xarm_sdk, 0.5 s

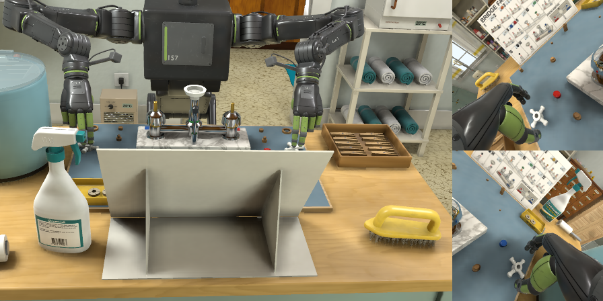R 533 -270 64, 0 1 -100, 99 14 0, 64, tips 15 7 124, 24 86 125, 7 87 125, -10 40 66, -21 39 59. L 532 280 64, 0 0 -100, -99 14 0, 65, tips 15 -6 125, 23 -88 126, 6 -84 125, -10 -40 66, -21 -39 60. Base. Camera 1774 -72 744, -86 11 -50, 9 99 7
right.set_servo_cartesian([533.2, -270.2, 64.2, 179.9, -0.5, 97.9])
right.set_gripper_position(566)
right.move_thumb(15.3, 7.4, 124.4)
right.move_index(23.9, 86.0, 125.2)
right.move_middle(6.6, 86.6, 125.3)
right.move_ring(-9.7, 40.4, 65.7)
right.move_little(-21.5, 38.9, 59.3)
left.set_servo_cartesian([531.5, 280.0, 63.7, -179.9, -0.1, -98.3])
left.set_gripper_position(575)
left.move_thumb(15.1, -6.0, 124.7)
left.move_index(23.2, -88.1, 125.7)
left.move_middle(5.9, -83.7, 125.0)
left.move_ring(-9.8, -40.4, 65.7)
left.move_little(-21.1, -38.8, 59.8)
base.move(0.0, 0.0, 0.0)

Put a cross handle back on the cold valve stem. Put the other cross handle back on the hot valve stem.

right.set_servo_cartesian([533.2, -270.1, 64.1, 179.9, -0.5, 97.9])
right.move_thumb(15.2, 7.7, 124.4)
right.move_index(23.8, 86.5, 125.2)
right.move_middle(6.6, 86.8, 125.3)
right.move_ring(-9.7, 40.0, 65.3)
right.move_little(-21.3, 38.8, 59.3)
left.set_servo_cartesian([531.7, 279.9, 64.0, -179.9, -0.2, -98.4])
left.set_gripper_position(626)
left.move_thumb(15.0, 11.8, 123.1)
left.move_index(15.9, -105.9, 124.2)
left.move_middle(6.5, -43.4, 78.0)
left.move_ring(-9.9, -40.6, 65.6)
left.move_little(-21.2, -39.2, 59.4)
